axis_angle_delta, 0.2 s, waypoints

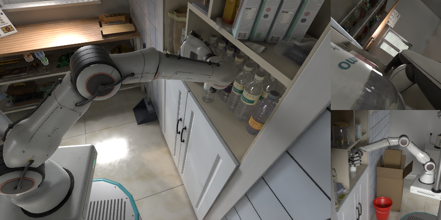R 673 520 210, 42 91 -4, -91 42 1, 26, tips 21 34 177, 22 99 178, 9 62 104, -14 57 93, -31 56 83. Base. Camera 440 -268 613, 7 68 -73, 100 -10 1

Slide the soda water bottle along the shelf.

position: -1.4 -3.9 0.0; rotation: 0.17 -0.17 0.97 0.4; gripper: 3.2; thumb: 0.0 -0.4 0.0; index: 0.0 0.5 0.0; middle: 0.0 0.0 0.1; ring: 0.0 0.0 0.1; little: 0.1 -0.1 0.2
base: 0.1 0.0 0.0
